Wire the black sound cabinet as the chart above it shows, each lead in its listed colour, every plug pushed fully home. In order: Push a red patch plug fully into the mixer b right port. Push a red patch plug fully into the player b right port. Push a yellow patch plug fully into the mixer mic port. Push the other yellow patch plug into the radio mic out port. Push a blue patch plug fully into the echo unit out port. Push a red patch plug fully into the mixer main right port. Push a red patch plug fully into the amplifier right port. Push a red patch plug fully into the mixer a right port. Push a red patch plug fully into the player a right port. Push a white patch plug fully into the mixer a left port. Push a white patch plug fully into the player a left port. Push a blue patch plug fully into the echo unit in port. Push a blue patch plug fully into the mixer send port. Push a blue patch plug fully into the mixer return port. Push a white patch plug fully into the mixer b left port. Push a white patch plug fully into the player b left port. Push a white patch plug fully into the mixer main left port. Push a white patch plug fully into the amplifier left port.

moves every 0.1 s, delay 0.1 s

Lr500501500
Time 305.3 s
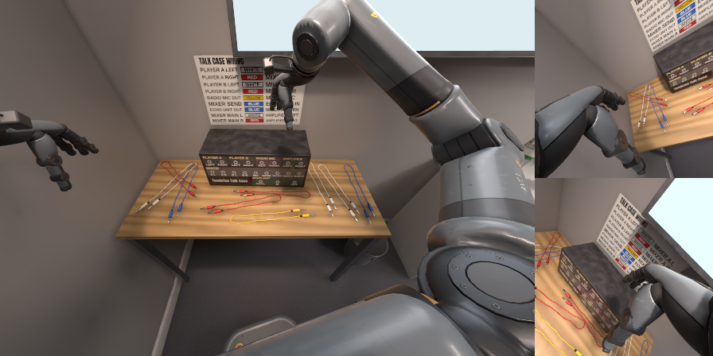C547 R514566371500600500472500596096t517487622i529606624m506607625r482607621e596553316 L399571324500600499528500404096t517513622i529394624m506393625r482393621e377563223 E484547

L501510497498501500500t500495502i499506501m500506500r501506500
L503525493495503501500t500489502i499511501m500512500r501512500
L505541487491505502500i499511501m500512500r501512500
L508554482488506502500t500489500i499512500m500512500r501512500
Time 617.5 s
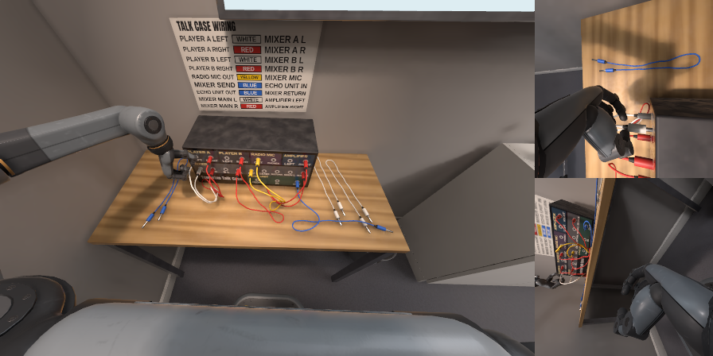C552 R541679241405481524512549586013t517526608i526567609m506544575r487541567e578598178 L438624355558573535558432545008t517474607i525442609m506456575r487460566e384550275 E502552

Li499505500
Lt500499500i500501499
Lt501494499i500504497m500500499r500500499
Lt500495500i500502500m500500501r500500501
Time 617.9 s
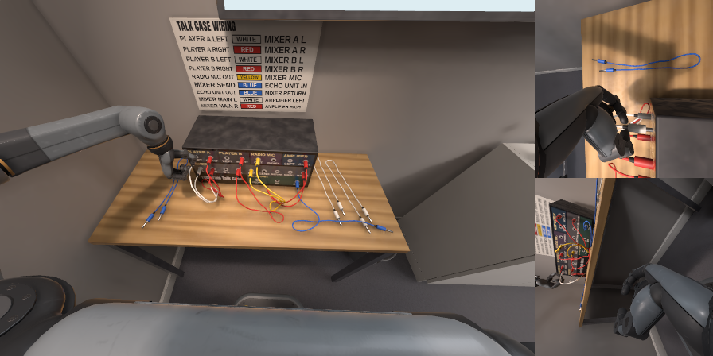C552 R541679241405481524512549586013t517526608i526567609m506544575r487541567e578598178 L438624355558573535558432545005t517473607i524448609m506456575r487460566e384550275 E502552

Lt501498499i500502499m500501500r500499500
Lt501495498i500506497m500500498r500499498
Lt502491495i500509493m500500497r500500497
Lm500500497r500500497
Lt502489495i499510494m500500497r500500497
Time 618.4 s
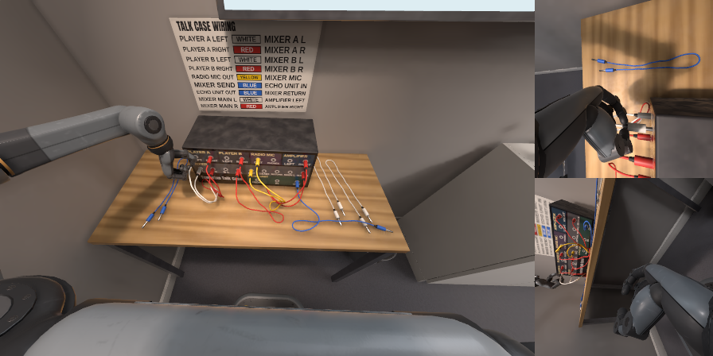C552 R541679241405480524512549586013t517526608i526567609m506544575r487541567e578598178 L438624355558573535558432545000t517469607i524451607m506456573r487459565e384550275 E502552

Lt502489496m500500497r500500497
Li499510495m500500497r500500497
Lt503488496i499511494m500500497r500500497
Lt503488495i499511493m500500497
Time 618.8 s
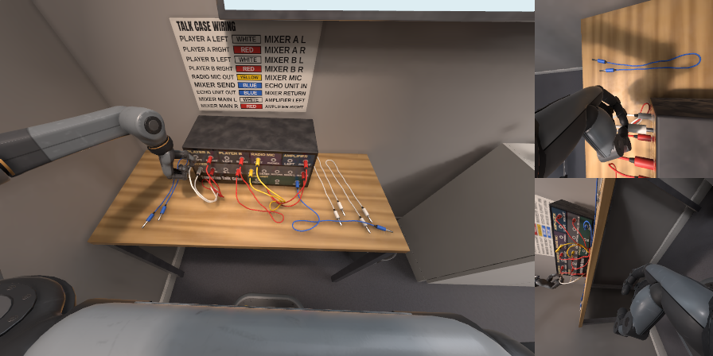C552 R541679241405481524512549586013t517526608i526567609m506544575r487541567e578598178 L438624355558573535558432545000t516468607i524452607m506456569r487459561e384550275 E502552

Lt503487495m500500497r500499497
L500500505
L500500510t503487494i499511492m500500497r500499498
L501499513
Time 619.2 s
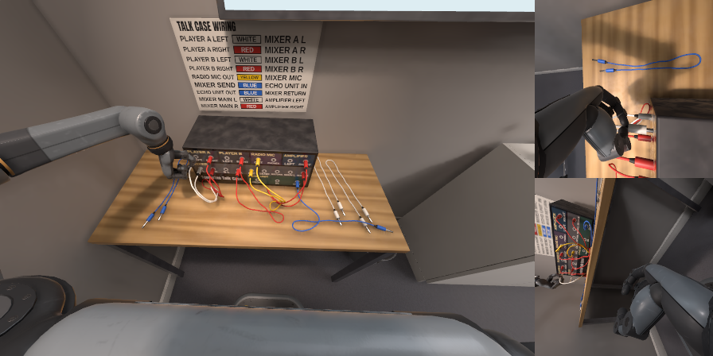C552 R541679241405480524512549586013t517526608i526567609m506544575r487541567e578598179 L438624355558574534558433545000t516467608i524452608m506456566r487458558e385551276 E502552

L501499514
hold
L501500513
L500500511
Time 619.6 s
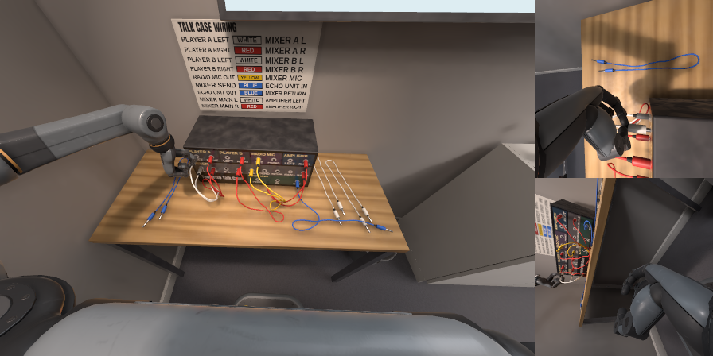C552 R541679241405480524512549586013t517526608i526567609m506544575r487541567e578598179 L438624358558574534558433545000t516466608i524452608m506456564r487458557e386552278 E502552

L500499509
L500499509
L500499511
L501499512
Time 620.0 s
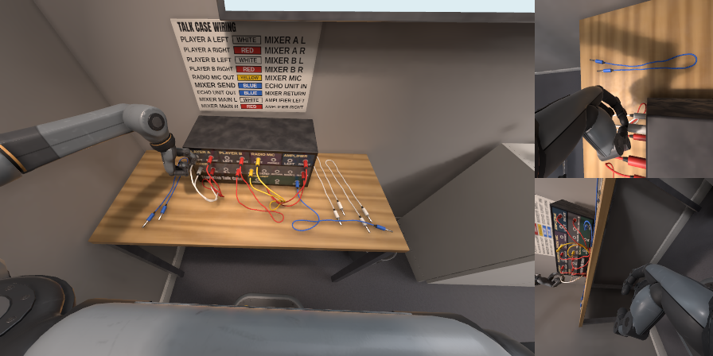C552 R541679241405480524512549586013t517526608i526567609m506544575r487541567e578598179 L438624359558574534558433545000t516466607i524452608m506456564r487458557e386552279 E502552

L501499513
L500499514
L500499514502499500500
L500499515
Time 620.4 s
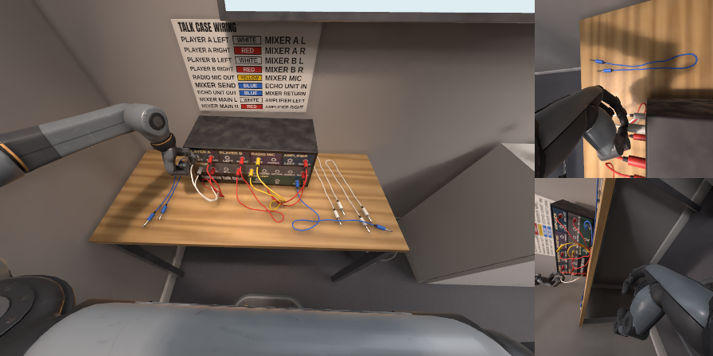C552 R541679241405480524512549586013t517526608i526567609m506544575r487541567e578598180 L438624359558574534558433545000t516466607i524451608m506456564r487458557e386553280 E502552

hold
L500499515
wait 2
L501501500t503490495i499510493m500499500r500499500
L501499496t502497498i500499498m500500504r500501504
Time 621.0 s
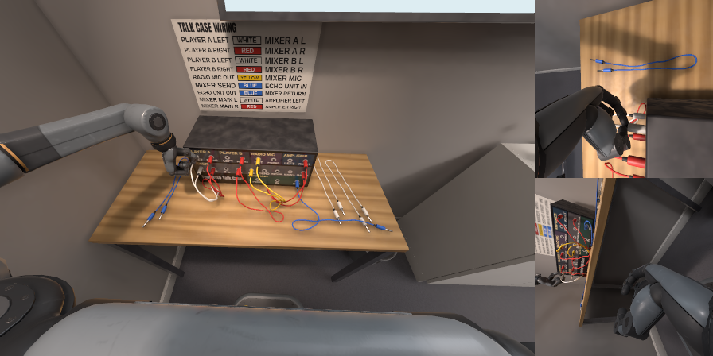C552 R541679241405480524512549586013t517526608i526567609m506544575r487541567e578598180 L438624359558573536558432545000t516466607i524451608m506456564r487458557e385552279 E502552

Lt501505501i501487500m500500506r500501505
L500498497t502508500i502483501m500502508r500503507
L499499496t501509501i501484502m500501507r500501506
R500500500 L498498497t501505500i501492501m500500506r500500505
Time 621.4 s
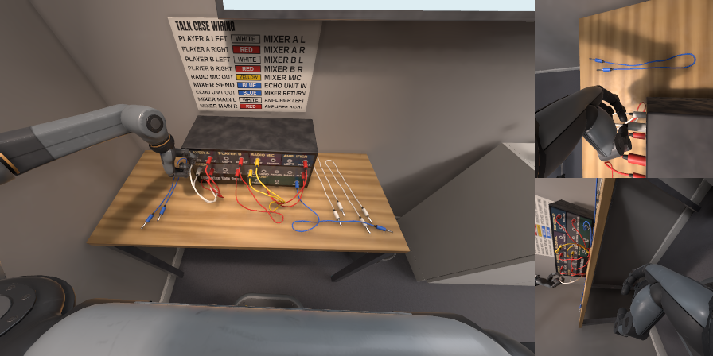C552 R541679241405481524512549586013t517526608i526567609m506544575r487541567e578598178 L438624357558573536558432545004t517469608i525441608m506456569r487459562e385551276 E502552

L491490495t500501500i500498500m500499503
L485482489500498500500r500500501
L486479482500490503500
L490481477499481506500
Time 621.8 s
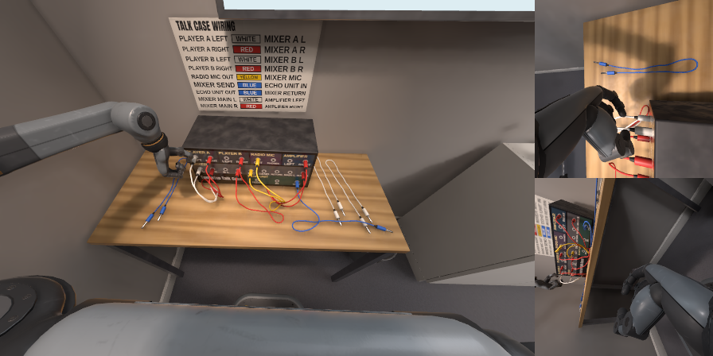C552 R541679240405481524512549586013t517526608i526567609m506544575r487541567e578598178 L435620354557573537558432546012t518474608i526433609m506457575r487460567e383548271 E502552

L493484475498475509500
L495487475497473509500
R500500500 L495488476496473509500
L493489476495472509500
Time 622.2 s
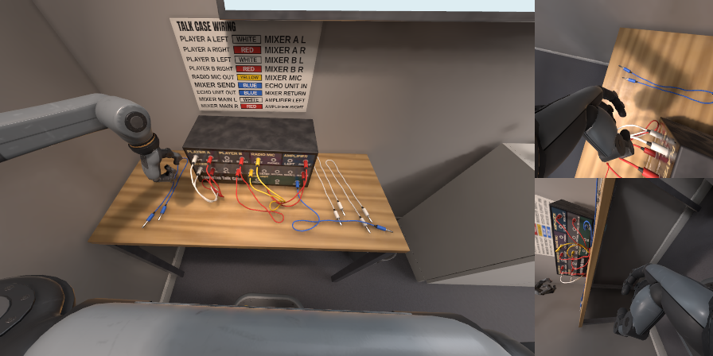C552 R541679241405480524512549586013t517526608i526567609m506544575r487541567e577598178 L430612343530580552544440567012t517474608i526434609m506456575r487460567e381540265 E502552

L491490475494472508500
L490490476494472507500
L490490476492471507500
L490491476491472506500
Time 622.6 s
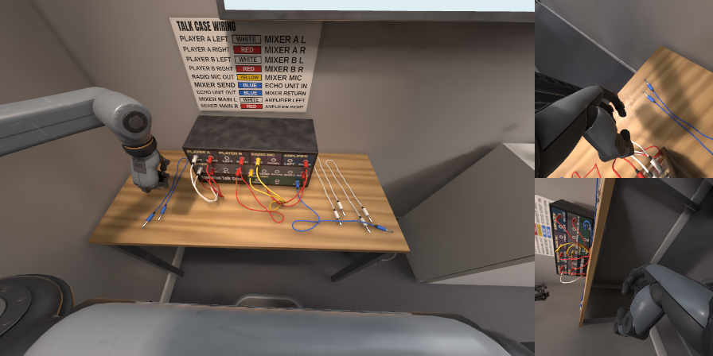C552 R541679241405481524512549586013t517526608i526567609m506544575r487541567e578598178 L425609334502585552522449583012t517474608i526434609m506456575r487460567e381539264 E502552

L488493477491472505500
L485496479491472505500
L482503484490472504500
L480510492490472502500
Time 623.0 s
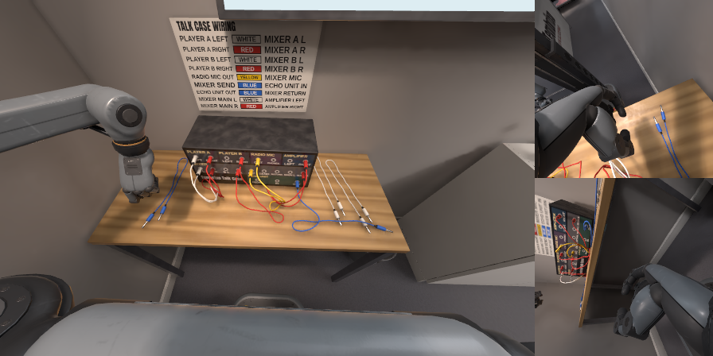C552 R541679241405480524512549586013t517526608i526567609m506544575r487541567e578598178 L419605323476590536488460591012t517473608i526434609m506456575r487460567e381538263 E502552

L482516503490472501500
L486521512490473500500
L488522517490472499500e506517523
L490522519490472498500e507519523
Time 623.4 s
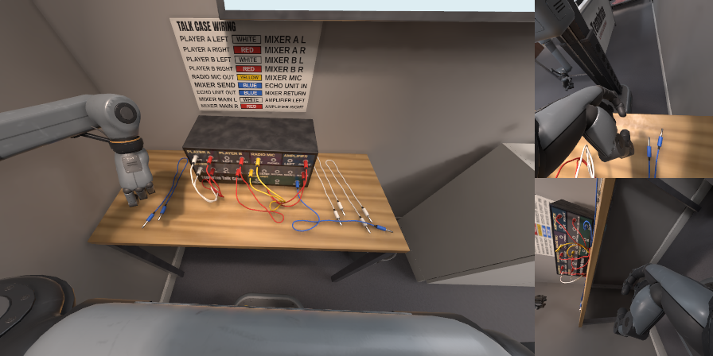C552 R541679241405481524512549586013t517526608i526567609m506544575r487541567e578598178 L411612322464593509452474583012t517473608i526434609m506456575r487460567e382543267 E502552

L492521520491473497500e508522522
L492522520491473497500e510522520
L491522520493472497500
L492523520496472497500
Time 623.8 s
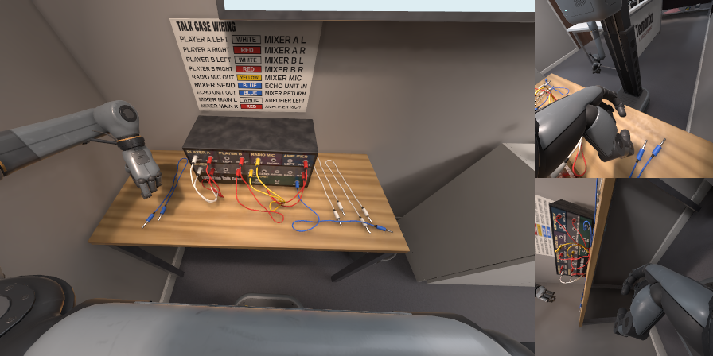C552 R541680241405481524512549586013t517526608i526567609m506544575r487541567e578598178 L407621329470593480420487559012t517474608i526434609m506456575r487460567e385552277 E502552

L492525518499472497500
L492526516500471499500
L492527516501470500500
L494527515501471500500
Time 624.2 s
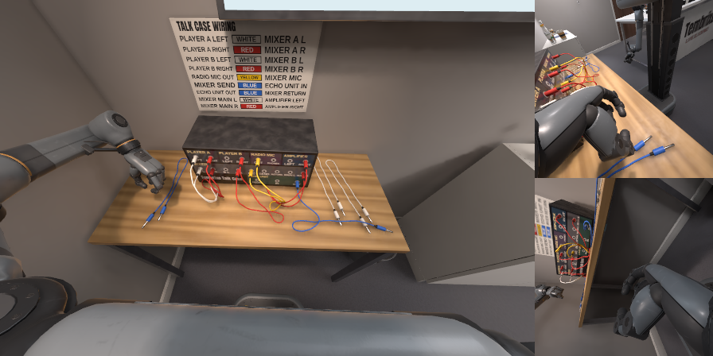C552 R541679241405481524512549586013t517526608i526567609m506544575r487541567e578598178 L404632337486593465402492520012t517474608i526434609m506456575r487460567e388561281 E502552

L495529511501471500500
L496529507502472500500
L497526503502475500500
L498522501501480500500
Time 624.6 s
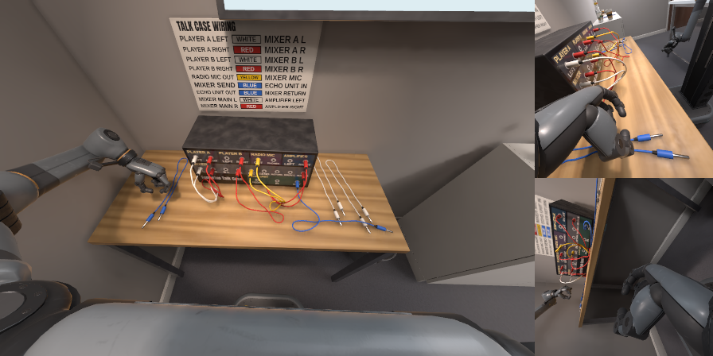C552 R541680240405481524512549586013t517526608i526567609m506544575r487541567e578598178 L403644342501593462403492477012t517473608i526434609m506456575r487460567e388567278 E502552

L499521500501487500500
L500520501501493500500
L500513501501497500500
hold
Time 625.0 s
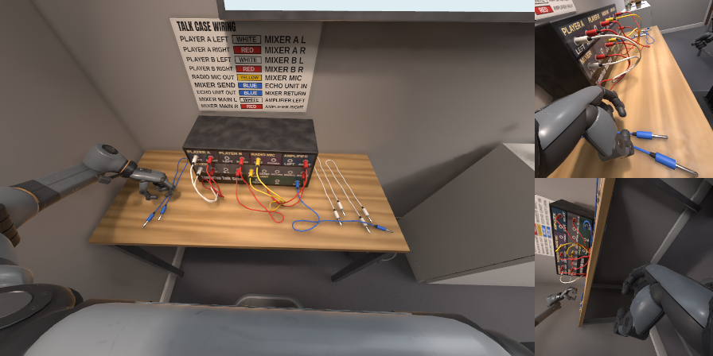C552 R541680241405481524512549586013t517526608i526567609m506544575r487541567e578598178 L403654342510593464410492456012t517473608i526434609m506456575r487460567e388572275 E502552

hold
hold
hold
hold
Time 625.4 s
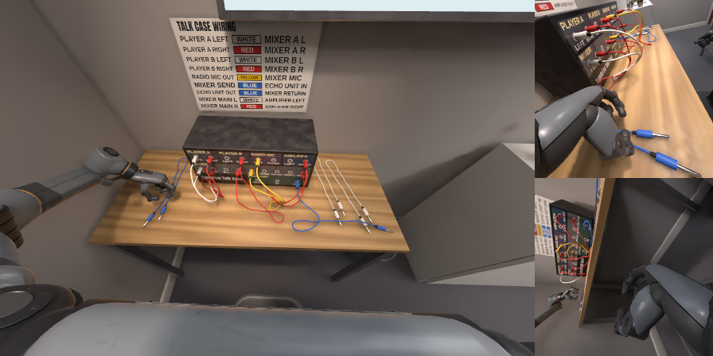C552 R541680241405481524512549586013t517526608i526567609m506544575r487541567e578598178 L403655342510593465410493456012t517473608i526434609m506456575r487460567e387572275 E502552

L500501499
L501503498
L501505498
L501505497500501500500
L500505497
